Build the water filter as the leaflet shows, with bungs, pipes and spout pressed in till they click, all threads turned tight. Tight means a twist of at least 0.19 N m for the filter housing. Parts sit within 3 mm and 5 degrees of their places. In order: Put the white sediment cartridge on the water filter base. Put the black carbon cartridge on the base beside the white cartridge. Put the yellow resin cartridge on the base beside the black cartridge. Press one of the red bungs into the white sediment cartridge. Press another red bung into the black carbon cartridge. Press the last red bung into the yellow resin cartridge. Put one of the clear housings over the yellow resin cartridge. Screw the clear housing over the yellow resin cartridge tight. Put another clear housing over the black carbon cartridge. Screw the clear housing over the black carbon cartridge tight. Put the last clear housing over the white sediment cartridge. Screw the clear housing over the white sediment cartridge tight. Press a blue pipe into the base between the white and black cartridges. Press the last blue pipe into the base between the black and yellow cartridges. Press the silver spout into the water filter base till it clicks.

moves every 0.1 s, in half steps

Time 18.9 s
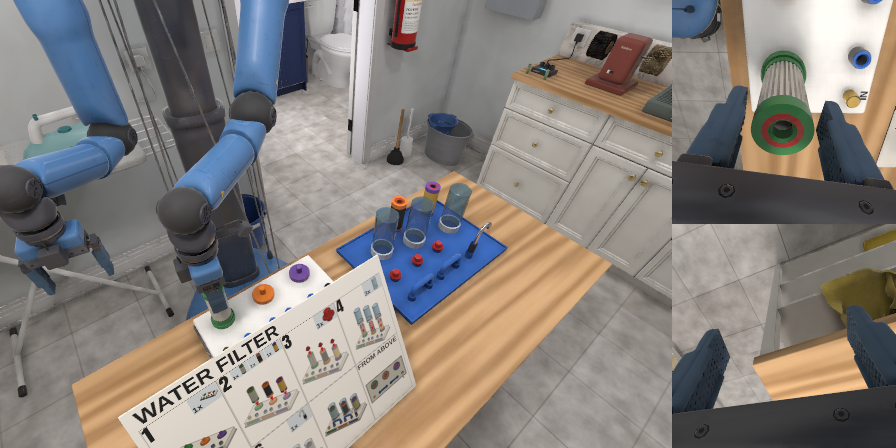C544 R376648365500600500588500547094e372611442 L444652359499600500548500412056e458594438

L499484502
L501466503
L507458504500492500500
L517456512500484500500
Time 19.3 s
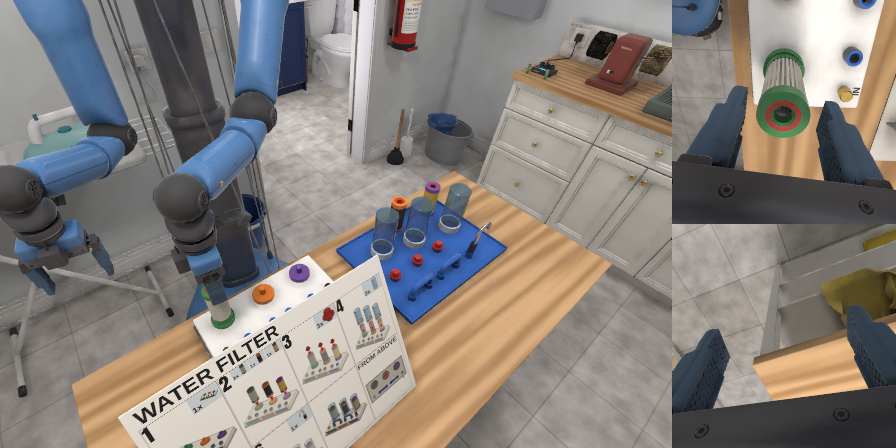C544 R376648365500600500588500547094e372611442 L445645360499600500551500414056e458594438

L540458530500478500500
L564464549500472500500
L578478562500466500500
L583492566500464500500
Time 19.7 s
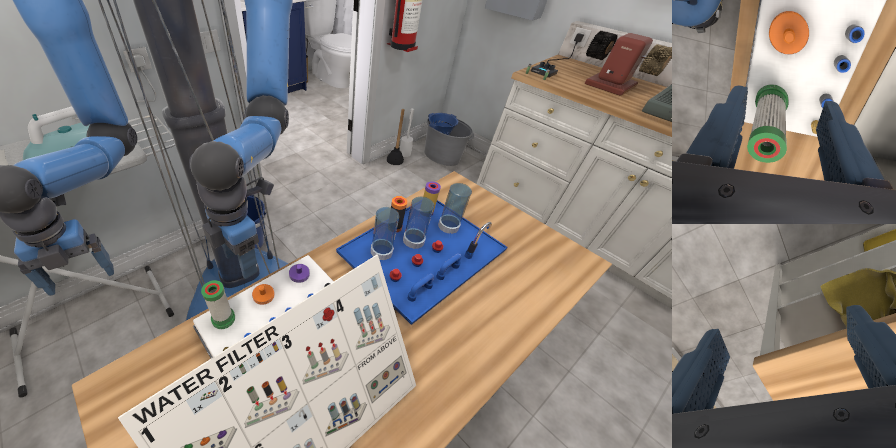C544 R376648365500600500588500547094e372611442 L459639371499600499570500428056e464600447

L585500567498466499500
L586502565496466499500
L584502564496466499500
L583504566494466500500
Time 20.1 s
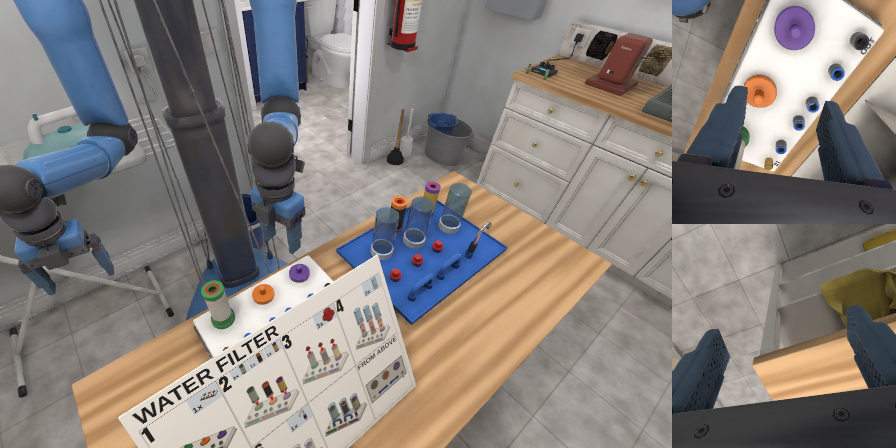C544 R376648365500600500588500547094e372611442 L476639384500600496584498446056e470606461

L583504566494466498500
L584502564496466499500
L586502565498464499500
L586504565501464498500
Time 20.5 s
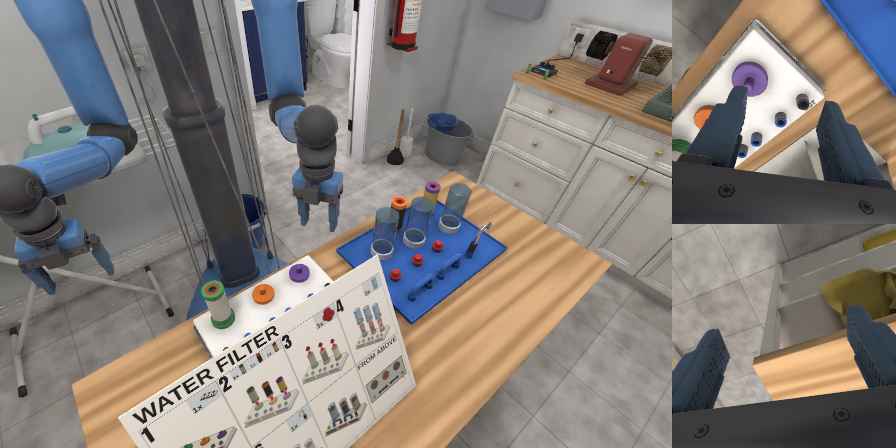C544 R376648365500600500588500547094e372611442 L497639400501600492597497474056e472610474

L584504564501466498500
L584502564501466498500
L585502567501466498500
L586502565500466500500
